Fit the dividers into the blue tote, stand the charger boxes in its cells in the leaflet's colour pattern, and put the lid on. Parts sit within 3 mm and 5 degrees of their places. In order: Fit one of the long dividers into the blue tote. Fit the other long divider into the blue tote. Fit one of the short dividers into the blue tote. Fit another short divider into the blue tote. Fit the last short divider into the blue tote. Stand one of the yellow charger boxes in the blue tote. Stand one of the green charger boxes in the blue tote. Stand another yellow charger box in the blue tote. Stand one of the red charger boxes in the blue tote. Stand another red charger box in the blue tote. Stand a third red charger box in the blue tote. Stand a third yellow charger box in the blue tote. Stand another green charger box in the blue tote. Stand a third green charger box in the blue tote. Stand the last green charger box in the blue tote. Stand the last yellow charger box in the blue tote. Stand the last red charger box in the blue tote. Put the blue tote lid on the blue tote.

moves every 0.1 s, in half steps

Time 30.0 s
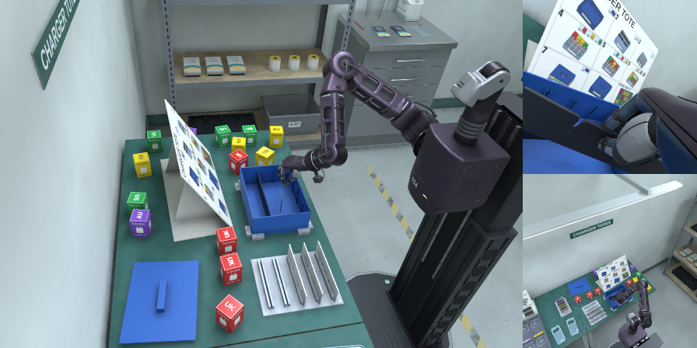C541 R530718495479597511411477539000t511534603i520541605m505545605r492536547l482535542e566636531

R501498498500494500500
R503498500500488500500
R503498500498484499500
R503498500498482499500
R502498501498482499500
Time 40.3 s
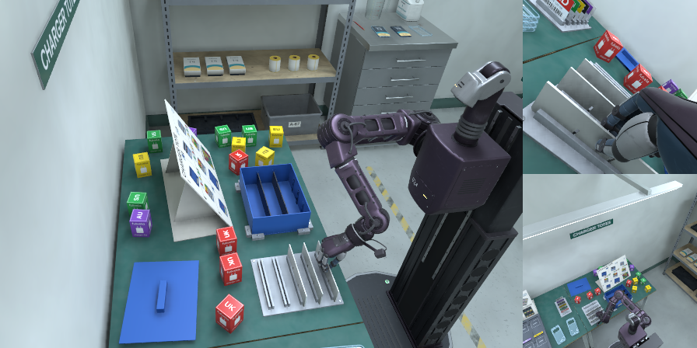C541 R559739426488599498403488481000t513532605i521545606m506545606r492534555l482533550e560659481

Rt502517492i497493496m499494495r500500498l500500498
Rt504528485i496489493m499489492l501500498
R501500498t504529484i497487493m499487492r500500497
R501494498t504526486l501500498
R501486498r500500498
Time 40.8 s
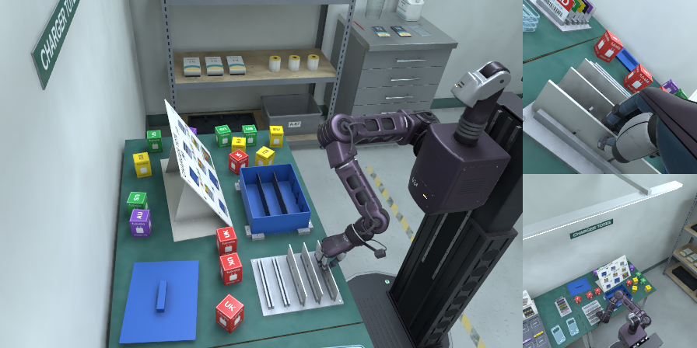C541 R559738426488599498403488481000t513535604i522544605m505545604r492534553l483533548e560659481

R503468500r500500498l500500498
R503448500r500500498l500500498e505458511
R500426507500498500500
R495412521500492500500t503527485r500500498l500500498e510420541
R485414546500482500500e512406573
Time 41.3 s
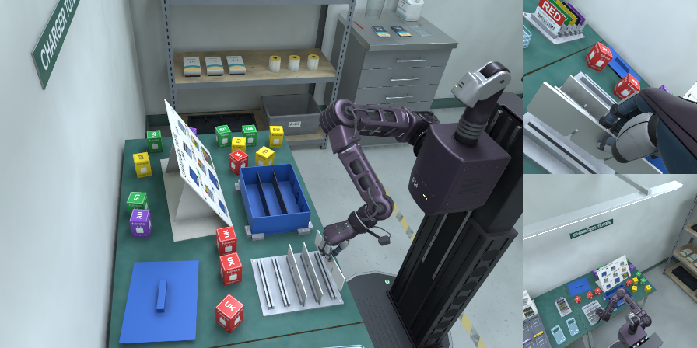C541 R559725428488599497403488479000t513534604i523543604m505545605r492534550l482533545e561648486

R476426571500472500500e508416612
R473442589500466500500t504527485r499501498l500501499e506442642
R469446596500462500500e514460660
R469452591500460500500e526472659
R471460582500460500500
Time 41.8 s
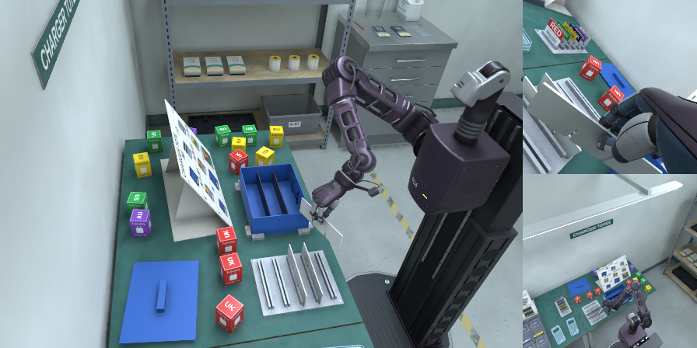C541 R552710447489599494412488455000t513534604i523543604m505545605r491535548l482534544e565633520

R472470571500460500500e538502633
R469476561502460501500i493487494r500501499l500501499e534522618
R469486554503460500500e531532598
R471496548501460498500e529530577
R471500541500460500500e525522555
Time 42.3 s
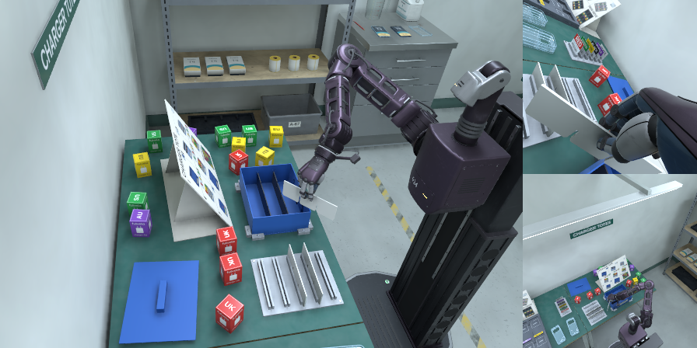C541 R545704463492599491432488428000t513534604i523543604m505545605r491536547l482535543e573637547

R470504535500460500500e518518540
R471508531502460501500e509524529
R470512528502462501500e500544527
R470514525500460503500i493487493r500501500
R471514526499458502500
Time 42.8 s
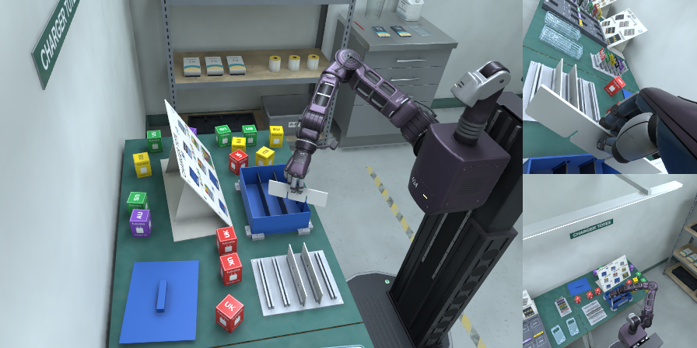C541 R537706473496599489463488408000t513534604i523542604m505545605r491536547l482535543e575646555

R471514526500458500500
R473514527500458500500
R474514523500460500500
R474514523500460500500
R475514521499462502500t505528485i493486492
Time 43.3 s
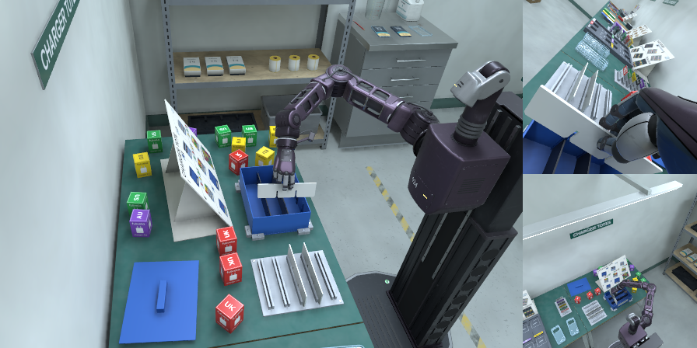C541 R529710480501599488497488401000t512534604i523542604m505545605r492536547l482535543e571660556

R478512521499466502500
R483516517500474503500e482512480
R487522511502480501500
R493524507502488501500i496486493
R498522503
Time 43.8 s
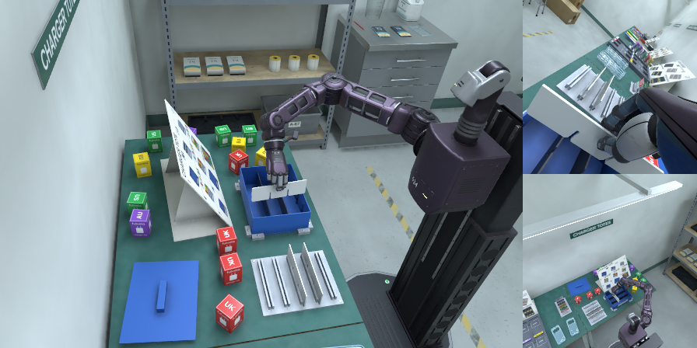C541 R525715484502599488518487402000t512534604i520543604m505545605r492536547l482535543e568664552

R502514501502498501500
Rt506527485i499487493
hold
R501500498
hold
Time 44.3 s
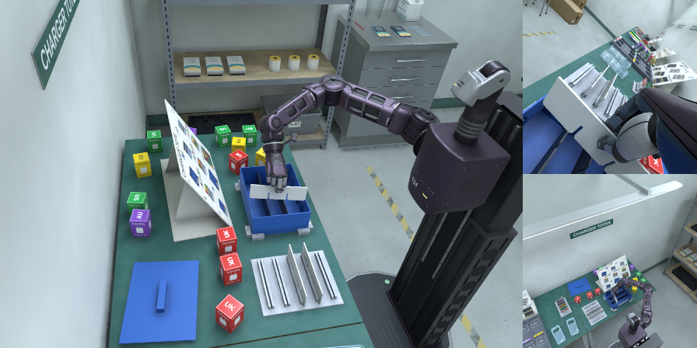C541 R525717484502599488519488403000t513535603i517546605m504543604r492536547l482535543e567665552

Rt504526486i500485493
R502498497500498500500
R504498498501494498500
R504500498501490498500t502526486m500490494
R503500500502486497500
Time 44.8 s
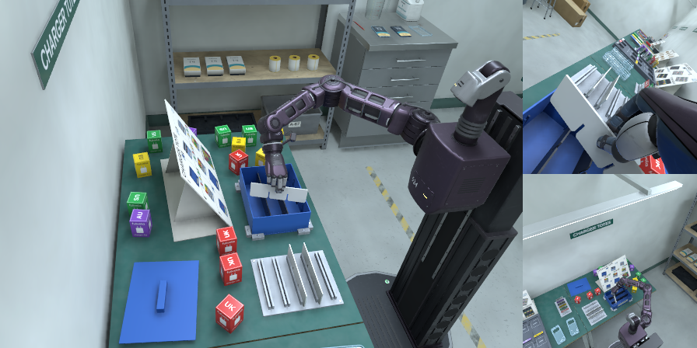C541 R525717484503599489523488403000t513535603i515546605m504543604r492536547l482535543e567666551

R501500498504486498500
R502498497503488500500i501484493m502488493
R502498497503492500500
R503498500503494500500t502525486i500483492
hold
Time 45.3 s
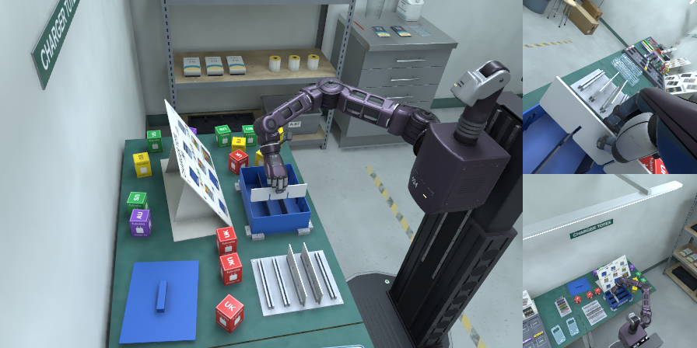C541 R525717484506599491531490406000t513535603i519545605m504543604r492536547l482535543e565666548

Rt501526486m500489493
hold
hold
R501502498494496501500
R501504498492494501500t500525487m498490494
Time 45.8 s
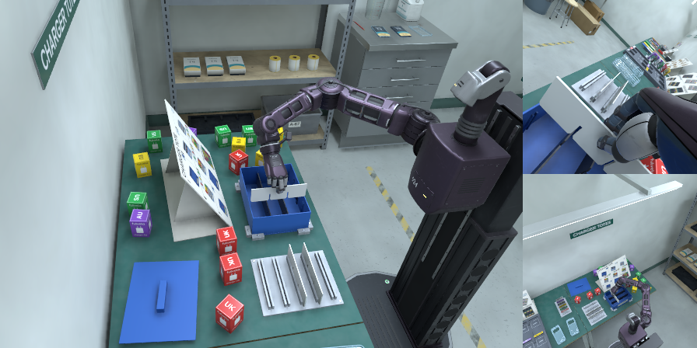C541 R525717484506599491533489406000t513535603i518545605m506544604r492536547l482535543e565666547

R503512500
R503518500497498500500t500525486m499489493
R501524498m502486491
R502524497i499485493m501487492
R502520497m498489494
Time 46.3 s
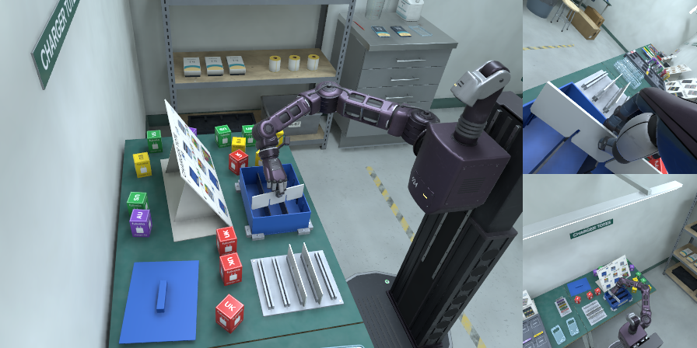C541 R525722484506599488535486407000t511535603i517544605m506544604r492536547l482535543e564670547

R503516500
R503512500
R503510500
hold
hold
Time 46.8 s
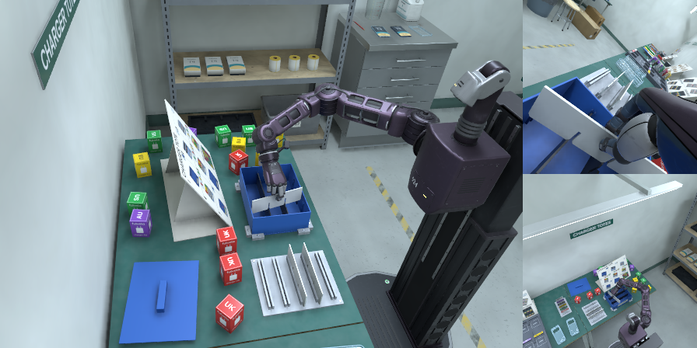C541 R525725484506599488535486407000t510534603i515544604m507544604r492536547l482535543e564671547

hold
R501492498t504526486i501487494m498488493e500490503
R501484498e502488501
R501480498e502486501
R503484500i496490495m501486491
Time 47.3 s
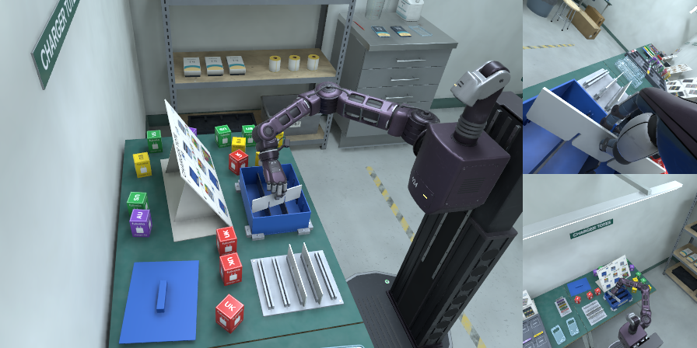C541 R525723484505599488535487407000t509534603i522542604m502545605r492536547l482535543e564670547

hold
hold
Ri499488494m499486492
R502498497
hold
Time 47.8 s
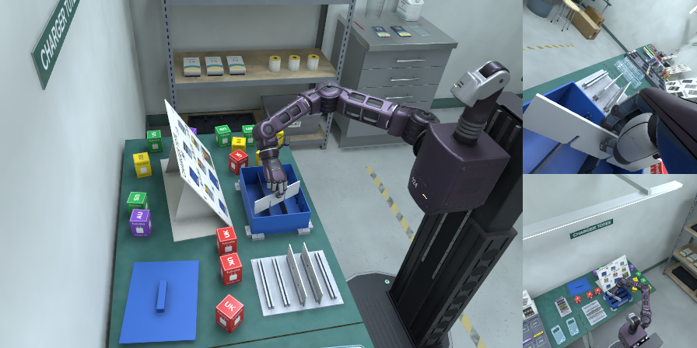C541 R525722484506599488535486407000t509535603i521542604m506545605r492536547l482535543e564669547

R502498497500502500500t506526487i495494497m498485491
R503496500500504500500
R503494500500510500500
R504490498500514500500t507525487i497490495m499484490
R504488498500518500500
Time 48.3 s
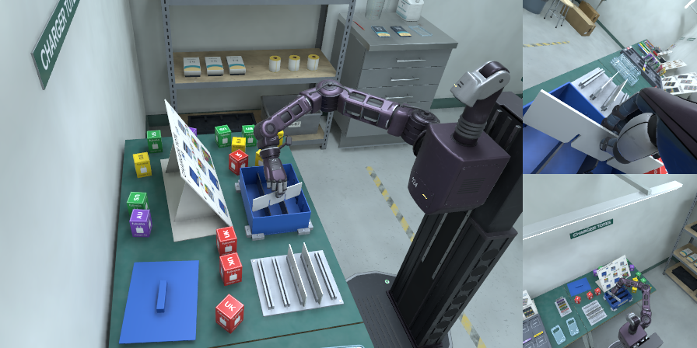C541 R525721484505599487529486405000t510535603i520543604m505546605r492536547l482535543e565668549

R504486498500520500500
R504486501500522497500
R506488499500522497500
R504490498498518499500t507526486i494490495
R504490498500516500500
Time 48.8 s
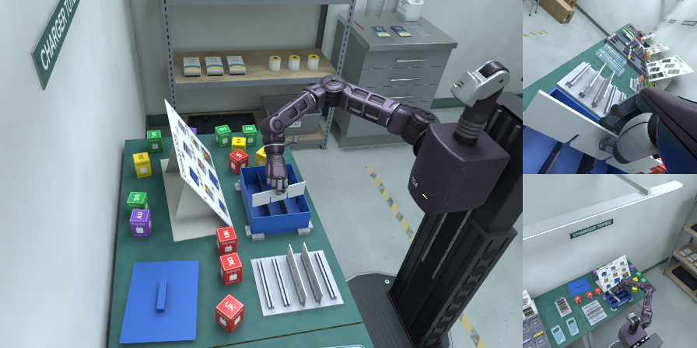C541 R526718484504599486512486402000t510535603i522542604m505546605r492536547l482535543e568667553

R503492500500512500500
R503494500500510500500
hold
hold
Rt508525487i497487494
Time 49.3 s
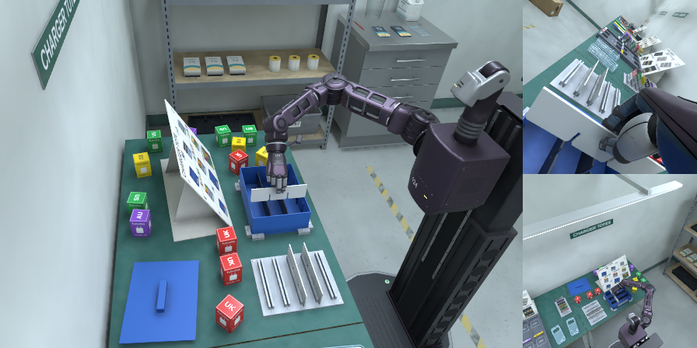C541 R526717484503599486505486401000t510535603i519544605m505545605r492536547l482535543e570666555

hold
hold
R501500498497498500500
R500502500494496501500
R500510500
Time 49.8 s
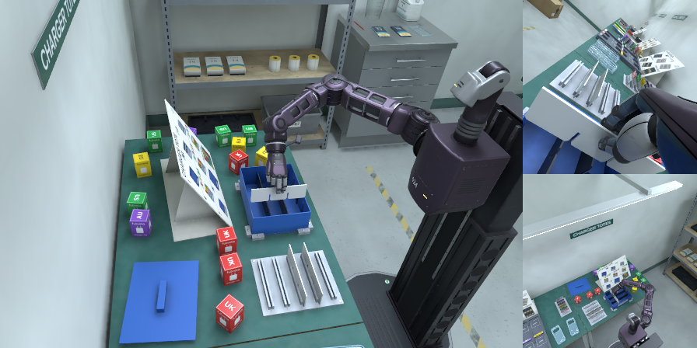C541 R526718484503599484506484402000t511535603i521543605m505545605r492536547l482535543e570667555

R503520500
R504524498
R504524498e500508500
R501518498e500506500
R501516498t508526486i496487493
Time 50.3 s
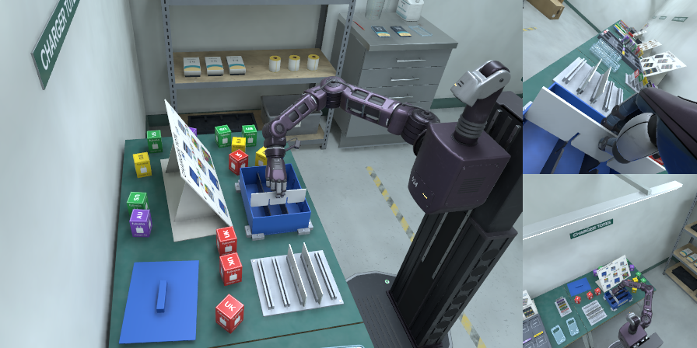C541 R526723484503599483507483402000t511535603i521543605m505545605r492536547l482535543e569669555

R501514498
R501508498
hold
R504500498
Rt505526486m500489493
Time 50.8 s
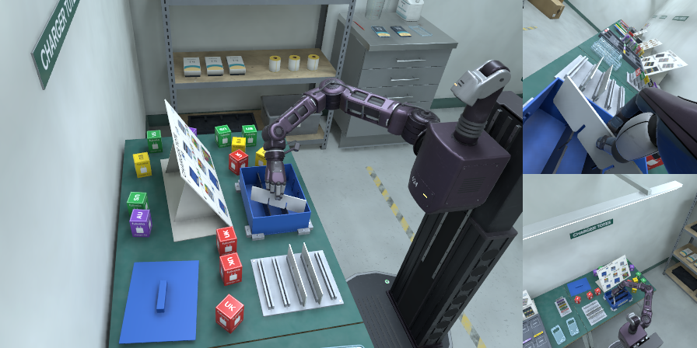C541 R526725484503599483507483402000t514534604i514545605m504542603r492536547l482535543e569670555

hold
hold
R501492498t503526486
R501484498
R501482498499500502500
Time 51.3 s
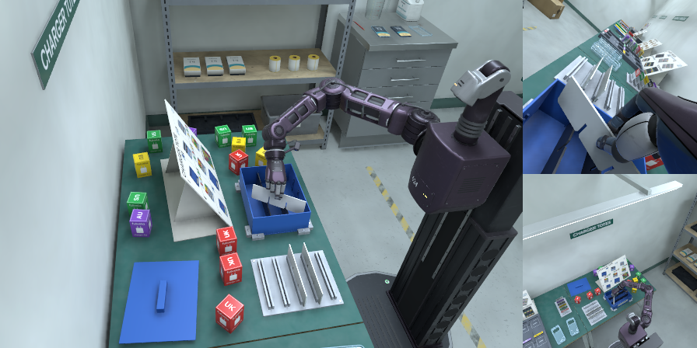C541 R526724484503599483507483402000t514535603i514546605m503541603r492536547l482535543e569670555

R501484498t502525487i502483492m501491494
hold
hold
Rt501525487i499484493
hold
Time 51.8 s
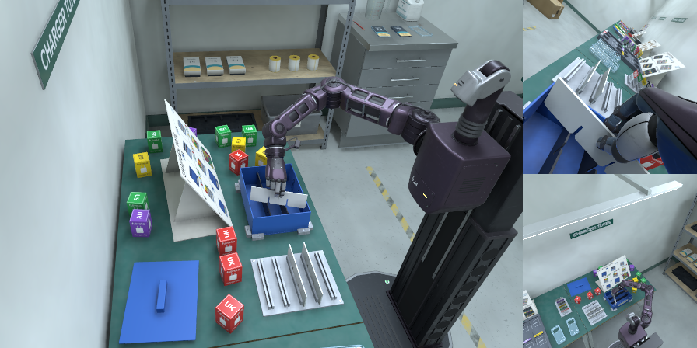C541 R525722484503598483507483402000t513534604i518545605m503542603r492536547l482535543e570669555

hold
R503496500500498500500
R504496498501494498500t501525487i501484492m501489493
R502492497503490500500
R500492497504486498500
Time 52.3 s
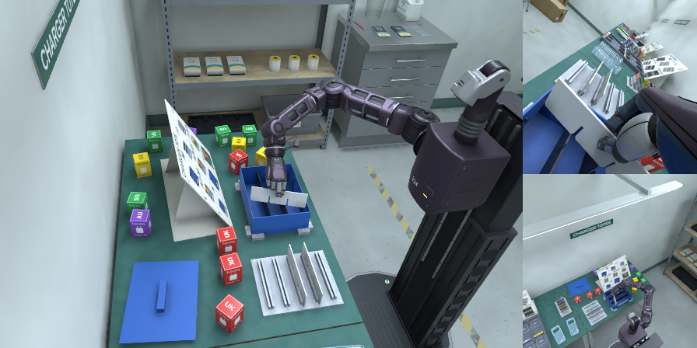C541 R526722484504599484510483402000t512534604i517545605m505543604r492536547l482535543e569669554

R500490497506482499500
R500490497506480499500i499486493m498489493e488490479
R500488497504480501500e486488478
R501488498504482498500i498487494
R502488497504482498500i497490495m498487492
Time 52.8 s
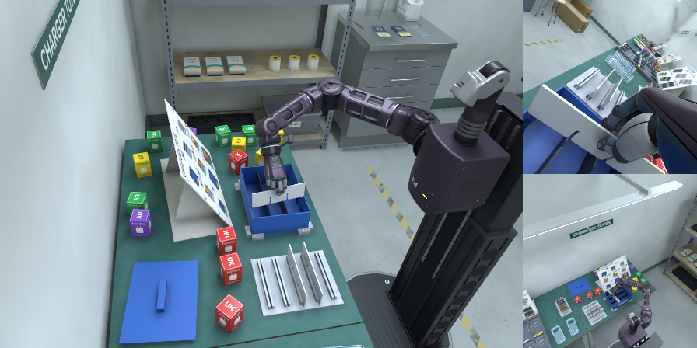C541 R525719484507599488526487404000t512534604i519543605m506544604r492536547l482535543e566667549

R502490497506482499500
R501492496504484501500i499487494
R501492498504488501500
R501494498503492500500
R503496500502494501500t502525487i501484492m500488493
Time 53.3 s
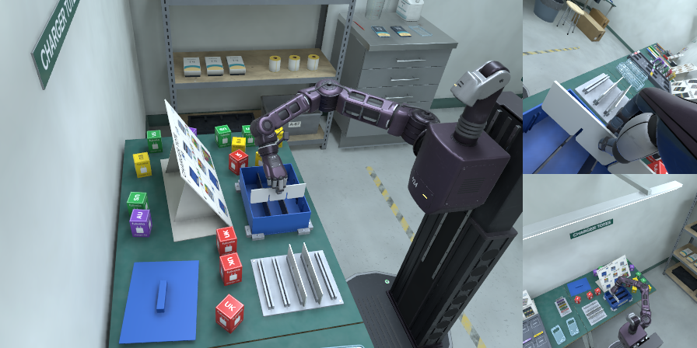C541 R525717484509599492537490408000t511534603i514545605m504544604r492536547l482535543e563666545

hold
hold
R501498498i497491495m499487492
Rt502526486i497494497m499486492
hold
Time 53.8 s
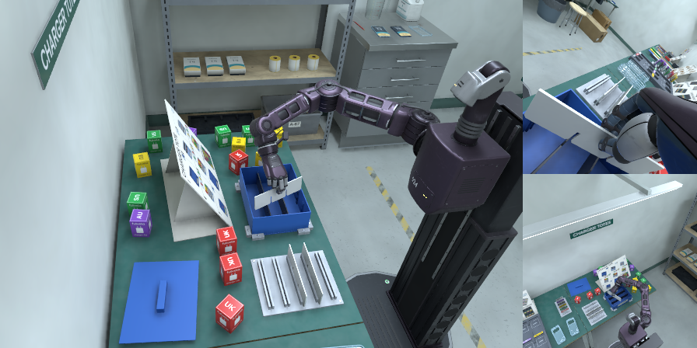C541 R525717484508599493538490408000t510534603i519543604m505545604r492536547l482535543e563666545

Rt502522489i498491496m499488493
R504498498500504500500t501519492i498492497m500489494
R504498498499508502500t501517492i499493497m500490494
R503498500499512504500t500516493m499490495
R503498500501516506500t500515494m501491496
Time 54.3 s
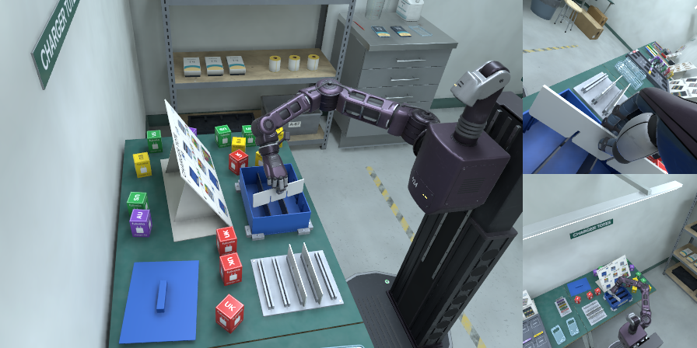C541 R525717484507599492534490407000t511534604i520544605m506545604r492536547l482535543e564666546

R504500498501520506500t500514494i499496498m498491495
R504500498500522507500
R504498498500520507500i499497499
R504496498501516506500t501514495i499496499m500492496e511486515
R502498497501514506500t501513495
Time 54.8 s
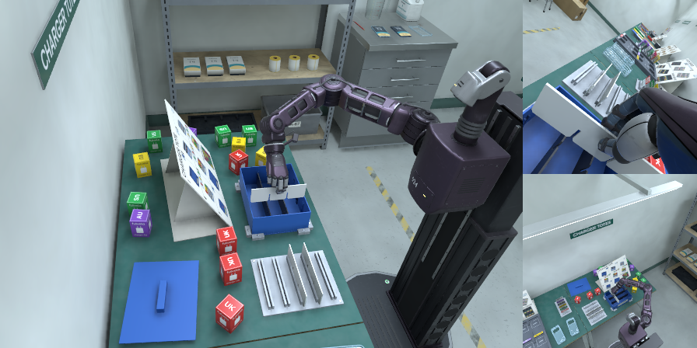C541 R525717484501600492520492402000t511534604i520545605m505545604r492536547l482535543e567664552

R502498497500512503500i499495498
R503500500500508503500
hold
R501498498
hold
hold
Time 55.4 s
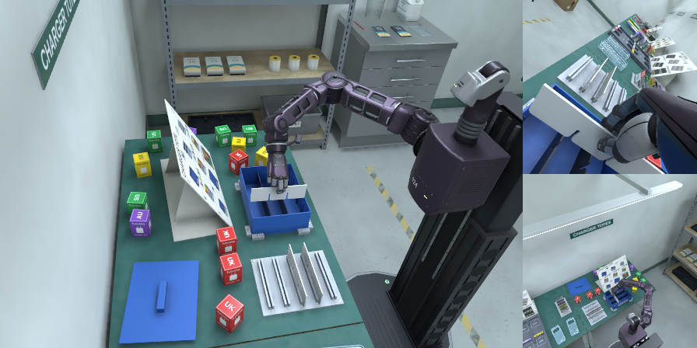C541 R525717484498600492513493401000t512534604i520544605m506545605r492536547l482535543e568663553

hold
R501500498500500497500
R501504498500500493500
R501512498
R501520498
R503524500
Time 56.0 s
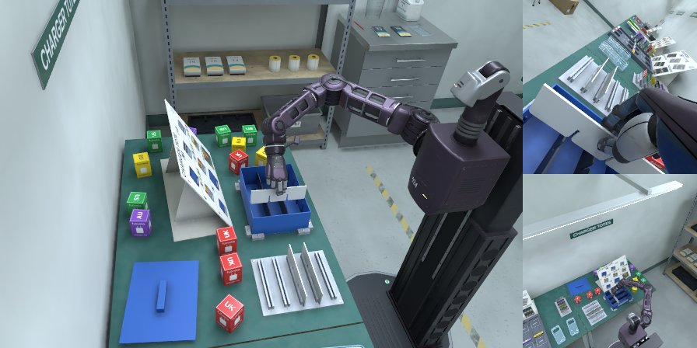C541 R525719483501600492513492401000t512534604i520544605m506545605r492536547l482535543e568665552

R503524500t502513495
R503520500
R501516498
R501510498
R501508498
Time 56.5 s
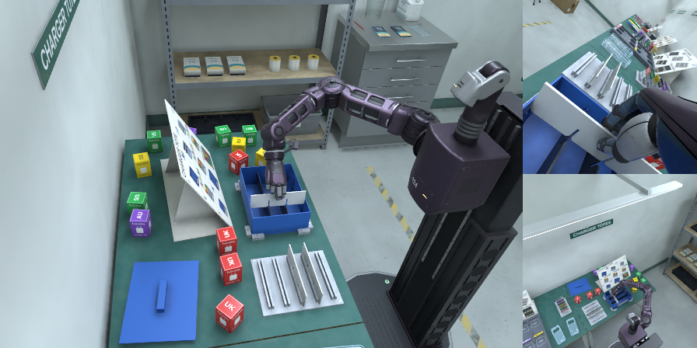C541 R525724484501600492513492401000t512534604i520544605m506545605r492536547l482535543e567667552

hold
hold
R503498500
R503492500
R503490500500498500500
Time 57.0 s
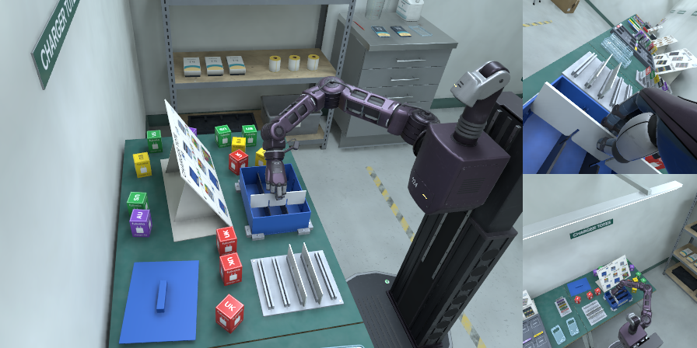C541 R525724484501600492513492401000t512534604i521544605m506545604r492536547l482535543e567667552

R503490500500496500500
R501498498500496500500
R501506498
R501510498
R503510500
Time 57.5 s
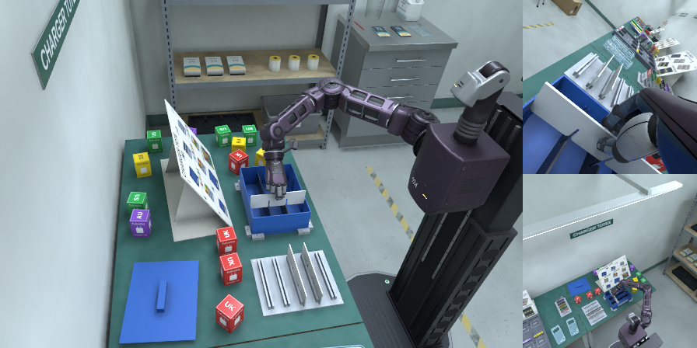C541 R525725484502600492515492401000t513534604i521544605m506545604r492536547l482535543e567668551

hold
hold
hold
R501492498
R501486498e502488501
R501482498e502486501
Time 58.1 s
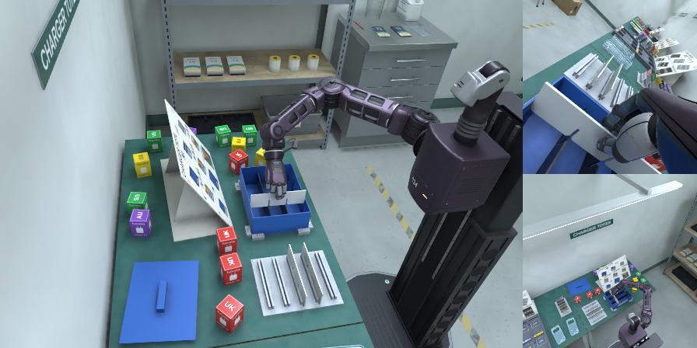C541 R525723484501600492515492401000t513534604i521544605m506545604r492536547l482535543e567667552

R502484497
hold
hold
R503498500t502514494m498491495
hold
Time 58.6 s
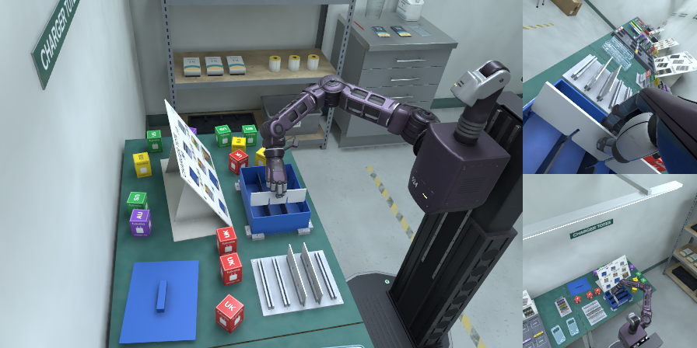C541 R525722484501600492515492401000t513534604i521544605m506545604r492536547l482535543e567666552

hold
hold
R501502498500494500500m499492496
R500504497501490498500
R500508497
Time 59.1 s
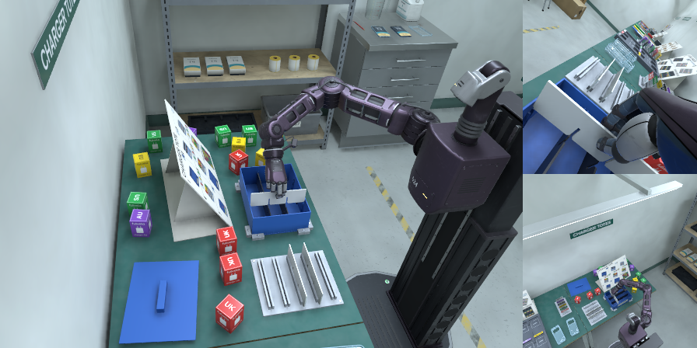C541 R525722484502600492518492402000t513534604i521545605m506544604r492536547l482535543e567667551

R501512498
R503514500
R503510500
hold
hold
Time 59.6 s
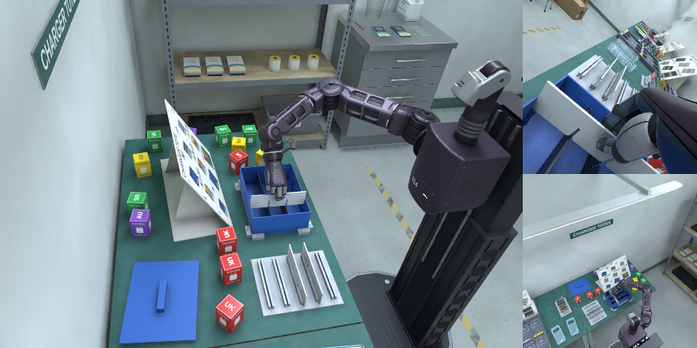C541 R525725484503600493519492402000t513534604i521545605m506544604r492536547l482535543e566668550

R501494498
R501488498
R500488497500498500500
R502492497
R502500497500498500500
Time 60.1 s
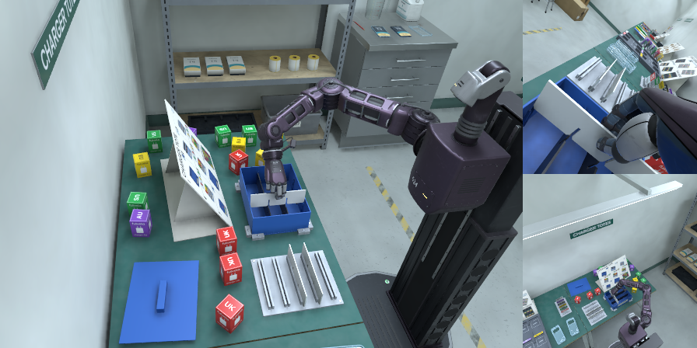C541 R525723484503600493520492402000t513534604i521545605m506544604r492536547l482535543e566667550

R504506498
R501510498
R501508498
R501504498
hold
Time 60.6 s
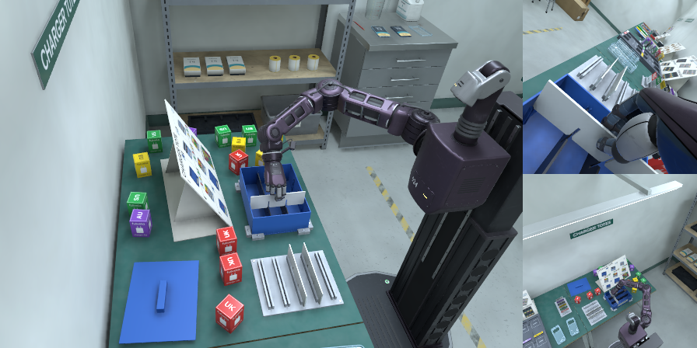C541 R525725484503600493520492402000t513534604i521545605m506544604r492536547l482535543e566668550

hold
R504512498
R504524498
R503532500
R501532498e497510498
R503534500
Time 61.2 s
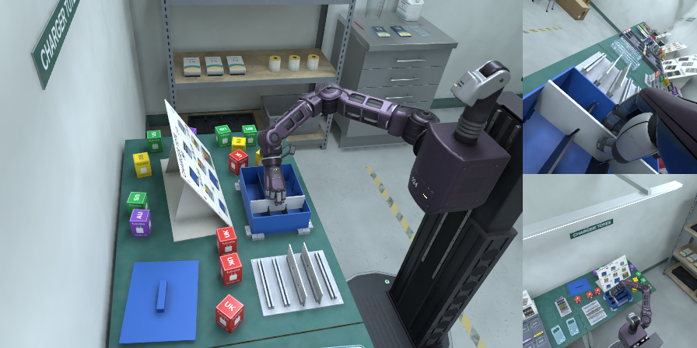C541 R525730484503600493520492402000t513534604i521545605m506544604r492536547l482535543e565671549

R501532498
R503530500
R501524498
R503518500
R501512498t501510497i499496499m499494497
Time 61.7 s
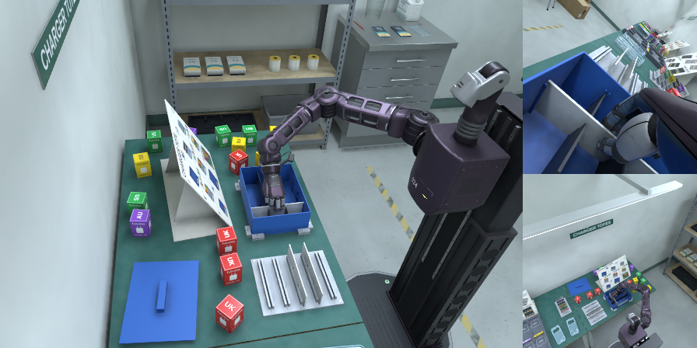C541 R525738484503600493520492402000t513534604i521545605m506544604r492536547l482535543e565675548

R501508498t500503499i499499500m500498499
R502504497t500499500i500501500m500501500
Rt500497500i500503500m500503500
Rt500496500i501506500m500505500
Rt500494500i500507500m500507500r500499503l500499503
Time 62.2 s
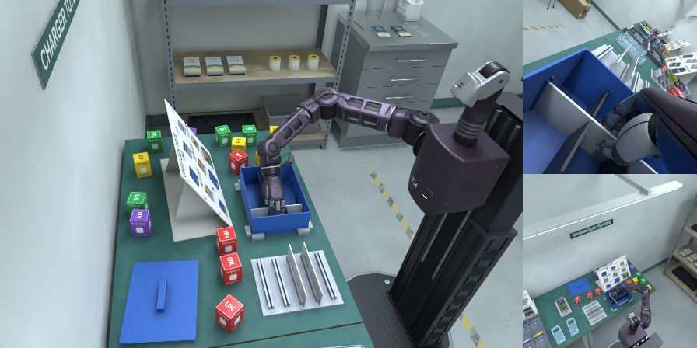C541 R525739483503600493520492402005t513530604i521548605m505547605r492536547l482535543e565675548

hold
Rr500498506l501498505
R503494500i499501500r500499503l500500503
R503484500l500500503
R503464500t500498500i500502500m500502500r500500502
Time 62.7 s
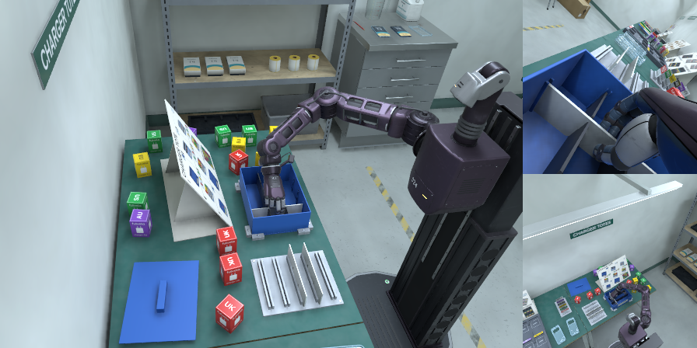C541 R525738484503600493520492402015t513526604i520553605m506553605r492534552l482534548e565675548

R501440498i500502500e505466511
R505426493500506500500e510458514
R510426483500518500500r500500502l501500501e511454515
R514438473500530500500
R516454467497538500500
